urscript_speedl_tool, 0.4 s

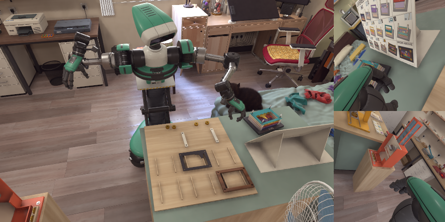R -471 616 940, 0 100 0, -50 0 -86, 96, tips 15 -12 123, 21 106 124, 4 106 125, -13 107 122, -28 104 102. L 392 825 874, 0 100 0, -96 0 28, 21, tips 15 -30 124, 23 -65 125, 6 -67 125, -10 -40 66, -21 -39 59. Base. Camera 925, 0 66 75, 100 0 0

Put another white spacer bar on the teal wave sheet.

speedl(in_tool([0.000, 0.000, 0.000, 0.00, 0.00, 0.00]), a=5) # right
rq_move(0) # right
set_thumb([0.000, 0.000, 0.000]) # right
set_index([0.000, 0.000, 0.000]) # right
set_middle([0.000, 0.000, 0.000]) # right
set_ring([0.000, 0.000, 0.000]) # right
set_little([0.000, 0.000, 0.000]) # right
speedl(in_tool([0.152, 0.183, 0.082, 0.00, 0.00, -0.85]), a=5) # left
rq_move(193) # left
set_thumb([0.000, -0.002, 0.000]) # left
set_index([-0.001, 0.001, -0.001]) # left
set_middle([-0.001, -0.001, 0.001]) # left
set_ring([-0.002, 0.000, 0.001]) # left
set_little([0.000, 0.002, 0.001]) # left
set_base([0.000, 0.000, 0.000])
